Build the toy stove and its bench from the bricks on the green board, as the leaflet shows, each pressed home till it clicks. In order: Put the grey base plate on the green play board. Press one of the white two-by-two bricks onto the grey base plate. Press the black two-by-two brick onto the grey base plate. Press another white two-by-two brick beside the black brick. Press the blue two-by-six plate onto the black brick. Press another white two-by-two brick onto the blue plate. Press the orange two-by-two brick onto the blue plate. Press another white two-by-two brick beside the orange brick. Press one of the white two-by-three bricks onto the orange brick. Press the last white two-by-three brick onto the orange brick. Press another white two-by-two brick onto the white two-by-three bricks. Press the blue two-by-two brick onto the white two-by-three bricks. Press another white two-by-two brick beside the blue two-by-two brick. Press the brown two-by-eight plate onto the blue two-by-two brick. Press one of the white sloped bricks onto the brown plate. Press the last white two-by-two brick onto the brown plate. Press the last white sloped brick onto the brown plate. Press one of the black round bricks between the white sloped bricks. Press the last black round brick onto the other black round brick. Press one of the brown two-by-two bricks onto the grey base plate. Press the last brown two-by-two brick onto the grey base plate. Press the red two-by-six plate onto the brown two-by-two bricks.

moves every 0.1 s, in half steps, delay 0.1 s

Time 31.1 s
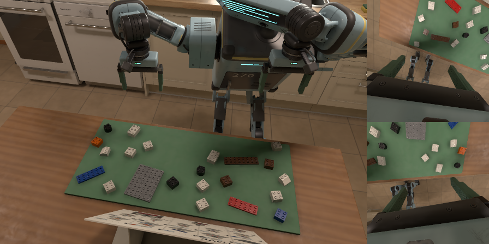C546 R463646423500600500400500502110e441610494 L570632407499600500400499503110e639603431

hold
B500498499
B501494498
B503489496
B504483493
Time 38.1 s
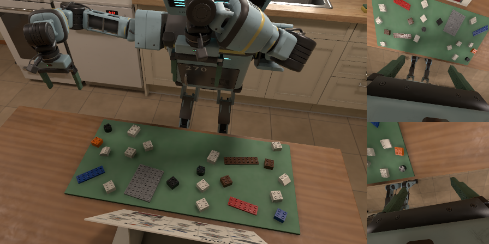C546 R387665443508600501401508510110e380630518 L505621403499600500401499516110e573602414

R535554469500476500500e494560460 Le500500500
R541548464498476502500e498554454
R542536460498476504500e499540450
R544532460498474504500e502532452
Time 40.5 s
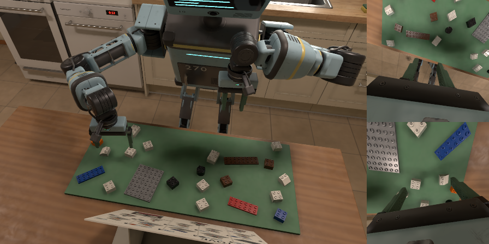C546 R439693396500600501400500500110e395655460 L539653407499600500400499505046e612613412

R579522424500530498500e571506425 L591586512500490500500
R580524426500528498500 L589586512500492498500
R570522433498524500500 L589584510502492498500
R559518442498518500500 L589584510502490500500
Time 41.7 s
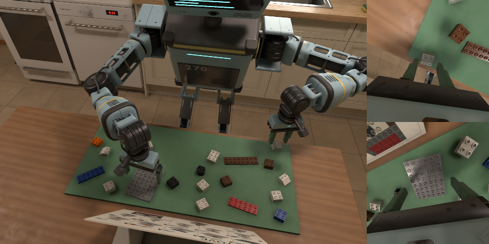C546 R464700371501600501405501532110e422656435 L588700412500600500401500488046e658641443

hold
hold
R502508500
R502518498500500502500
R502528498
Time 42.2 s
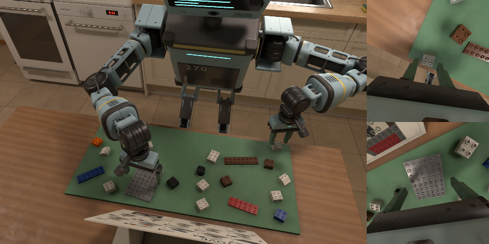C546 R464701371501600501405501532110e422657435 L588700412500600500401500488046e659642444

R502532498
R502530500
R500524500
R500512500
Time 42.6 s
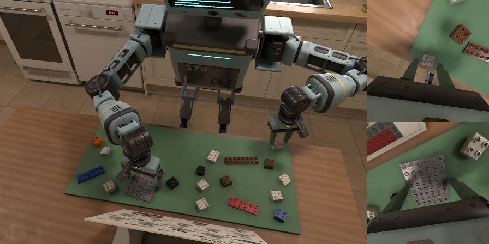C546 R465707371500600501405500532110e423660435 L588700412500600500401500488046e659642444

hold
hold
R500500500500500500470
hold
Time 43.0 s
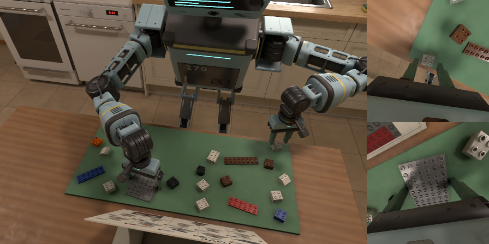C546 R465709371500600501405500531110e423661436 L588700412500600500401500488046e659642444

hold
hold
hold
hold
R502486502500488500500
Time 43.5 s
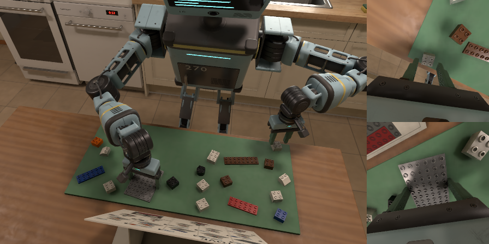C546 R465709371500600501405500531095e423661436 L588700412500600500401500488046e658642444

R505470506500478500500
R514460517498466500500e488476501
R525460532500454500500
R541470550500438500500
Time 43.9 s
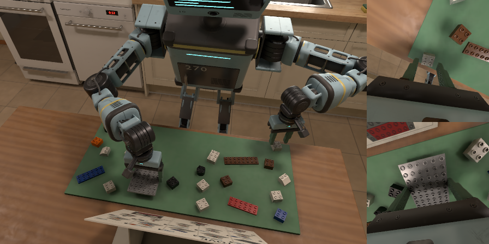C546 R467703373500600500401500511095e422658436 L588700412500600500401500488046e659642444

R556480565500422500500
R559492571502416500500
R559502571502416500500e500502500
R559508569502416500500e504502498
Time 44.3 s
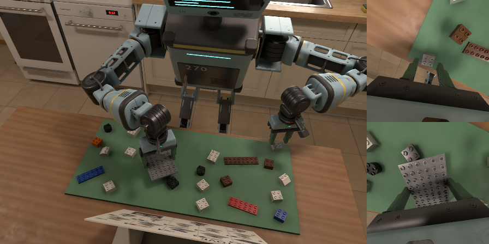C546 R477699386500600500408500462095e420657437 L588700412500600500401500488046e658642444

R559512569500416500500e510506495
R561520571500416500500e514512495
R559526569500422500500e518514494
R543526550502442500500
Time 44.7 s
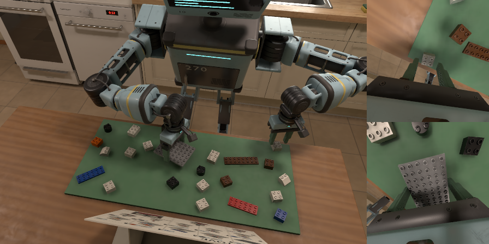C546 R492703403500600499456499410095e422658436 L588700412500600500401500488046e658642444

R523526528502464500500 L500500500
R511524513500478500500
R504518504500486500500
R500512500500492500500
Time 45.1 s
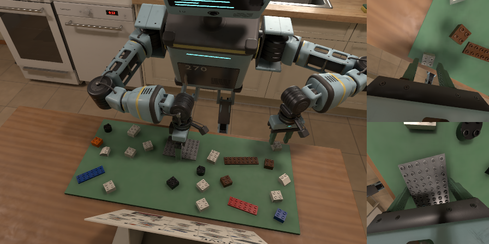C546 R496708409500600500480500402095e424661435 L588700412500600500401500488046e658641444

R500508500500496500500
hold
R500504500
hold
hold
R500500500
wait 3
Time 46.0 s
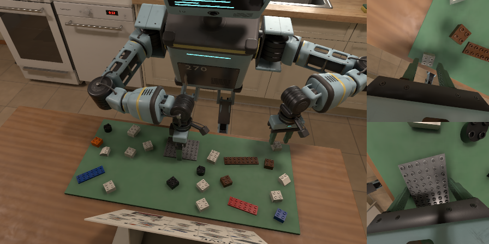C546 R497709409500600500485500401095e424662436 L588700412500600500401500488046e658641444

R500500500500500500515
hold
hold
hold
R500496500
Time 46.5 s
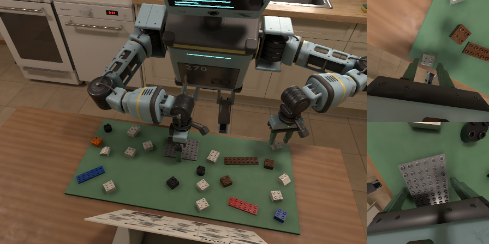C546 R497709409500600500485500401110e424662436 L588700412500600500401500488046e658641444

R500484498
R490474499500496500500
R468472501500486500500
R438474504500472500460
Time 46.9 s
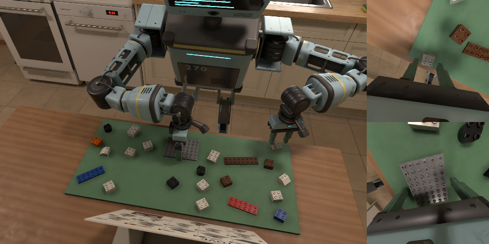C546 R496706409500600500486500401110e424660435 L588700412500600500401500488046e658641444

R406482503500452500460
R392488504500442500460
R400494503500446500461
R418498504500456500500
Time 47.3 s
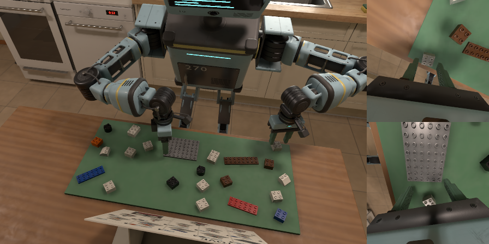C546 R477702410500600500518500402071e409657445 L588700412500600500401500488046e659641444

R444500503500470500500
R466500501500484502500
R484500499
hold
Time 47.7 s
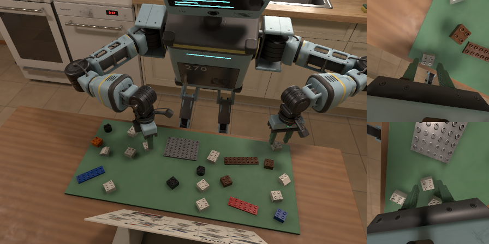C546 R464701410500600500541500409047e400655453 L588700412500600500401500488046e659641444

R500500500500500500500
hold
R502504500
R502514500e500500500
R502524500
